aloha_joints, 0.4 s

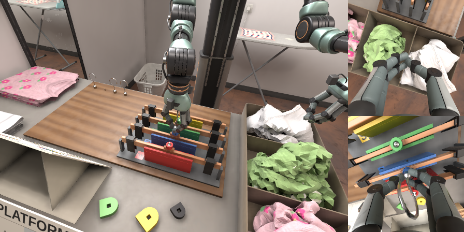R joints 33 1 57 1 -90 -59, 588 -249 965, 0 0 -100, 52 86 0, 4, tips 0 -11 145, 12 13 146, -12 7 145. L joints 33 5 68 30 -100 3, 588 181 1046, 1 -42 -91, -100 0 0, 0, tips 0 6 144, 12 -3 146, -12 -3 146. Torso joints 937. Base. Camera 1045 -266 1397, -76 2 -64, -3 100 6
[0.568, 0.089, 1.184, 0.516, -1.742, 0.045, 0.00, 0.000, 0.006, 0.144, 0.012, -0.003, 0.146, -0.012, -0.003, 0.146, 0.574, 0.022, 0.990, 0.019, -1.563, -1.038, 0.03, 0.000, -0.011, 0.145, 0.012, 0.013, 0.146, -0.012, 0.007, 0.145, 0.937, 0.000, 0.000, 0.000]

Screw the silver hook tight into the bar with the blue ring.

[0.568, 0.089, 1.183, 0.516, -1.742, 0.044, 0.00, 0.000, 0.005, 0.144, 0.012, -0.002, 0.146, -0.012, -0.002, 0.146, 0.566, 0.018, 1.001, 0.017, -1.566, -0.110, 0.00, 0.000, 0.000, 0.139, 0.012, 0.003, 0.143, -0.012, 0.003, 0.144, 0.937, 0.000, 0.000, 0.001]
